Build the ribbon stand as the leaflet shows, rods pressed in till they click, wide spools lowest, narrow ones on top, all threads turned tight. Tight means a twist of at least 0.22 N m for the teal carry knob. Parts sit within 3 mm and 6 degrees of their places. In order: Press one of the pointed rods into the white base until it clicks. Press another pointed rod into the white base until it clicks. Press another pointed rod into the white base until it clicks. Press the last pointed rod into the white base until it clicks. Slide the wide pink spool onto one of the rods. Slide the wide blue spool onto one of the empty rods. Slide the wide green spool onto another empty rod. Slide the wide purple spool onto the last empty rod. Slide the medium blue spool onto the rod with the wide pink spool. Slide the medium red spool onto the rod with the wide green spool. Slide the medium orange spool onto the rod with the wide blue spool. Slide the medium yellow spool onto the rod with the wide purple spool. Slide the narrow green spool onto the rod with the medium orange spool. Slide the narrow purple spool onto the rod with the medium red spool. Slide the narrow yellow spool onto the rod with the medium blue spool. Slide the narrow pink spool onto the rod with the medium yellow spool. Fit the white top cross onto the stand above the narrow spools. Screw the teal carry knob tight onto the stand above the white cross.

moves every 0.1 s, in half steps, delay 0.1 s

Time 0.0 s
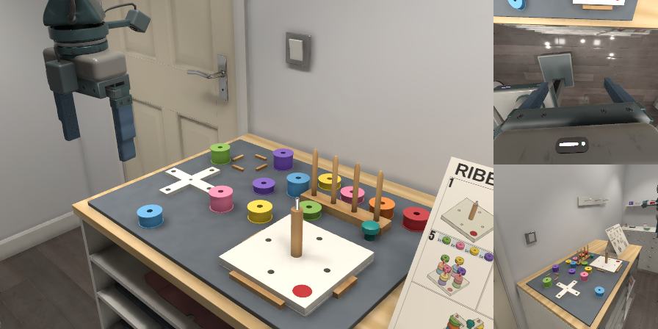C525 R446566407500600501579500439110e361487394

hold
B504500498
B515500494
B531500489
B546499483
B557499479
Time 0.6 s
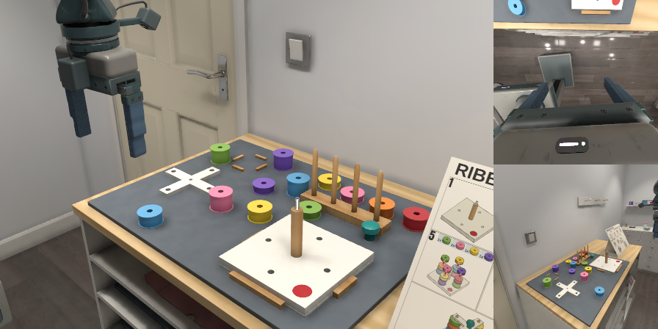C525 R452566412500600501578500437110e367487402

B562499477
B563499478
B560499478
B552499480
B539499486
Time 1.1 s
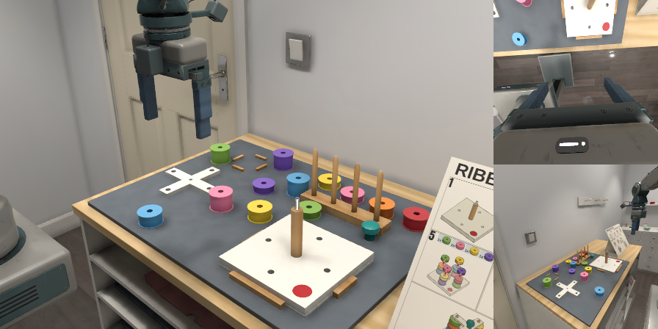C525 R473566427500600500572500431110e387487423

B524500491
hold
hold
hold
hold
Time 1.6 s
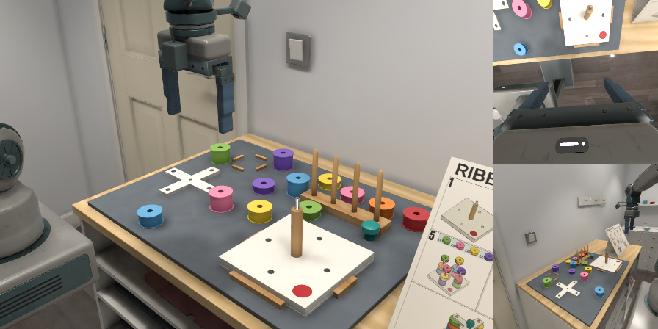C525 R477566429500600501571500430110e392487427

hold
hold
hold
R517504524500500500460
R535508551500500500460
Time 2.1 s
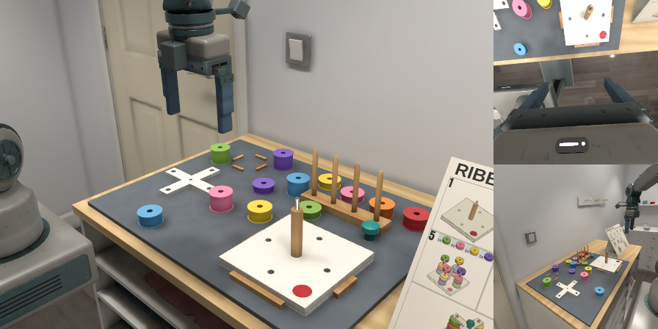C525 R478566430500600501571501430089e393486430

R552516578498500500460
R559526585498500500464
R562534581
R561538583
R559538587
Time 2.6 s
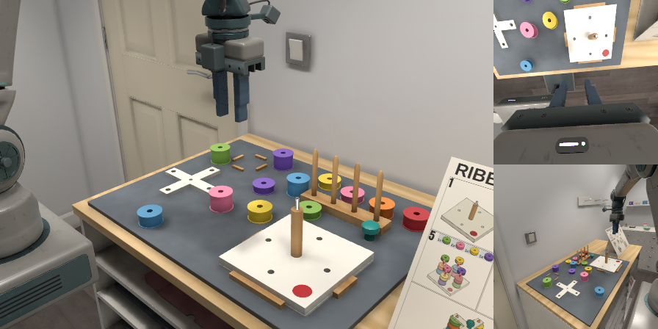C525 R493573451500600500571500430034e408493463

R559538587
R559538583e552544564
R561540583e552548562
R559542585e551550555
R559542585e550552547
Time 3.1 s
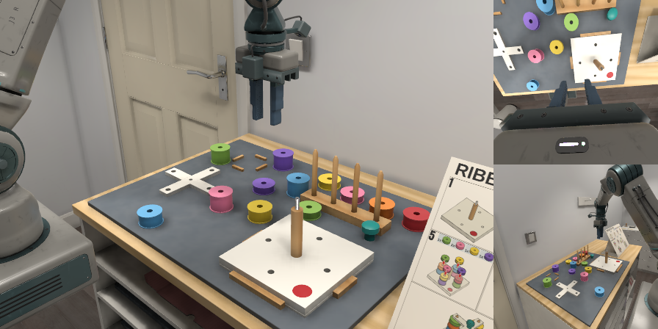C525 R507584472500600500571500430034e422505479

R559542583500500498500e549556543
R559544583e549560539
R557546582e551562537
R558548581
R558550579500500498500
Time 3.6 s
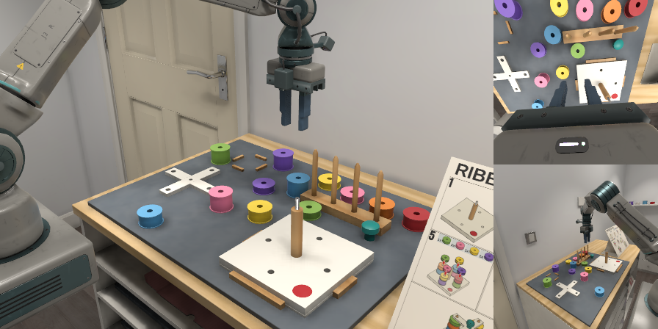C525 R522596493499600500572500430034e435520489

R555552574
R544550561
R530542544
R519528525
R508514513
